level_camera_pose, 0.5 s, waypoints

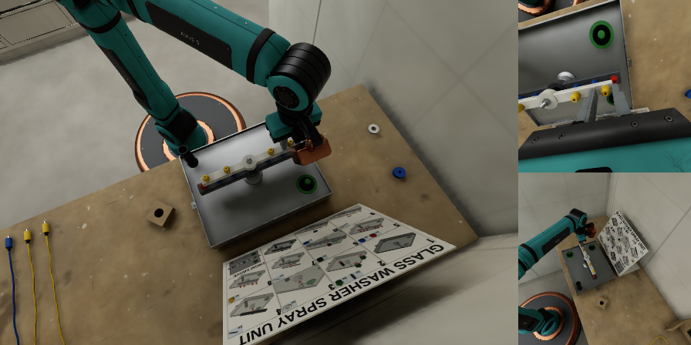R 48 551 292, 0 100 0, 92 0 40, 27. Camera 712, -5 93 36, 100 6 0
R512638323500600500592500540027

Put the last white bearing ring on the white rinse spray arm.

R521630327
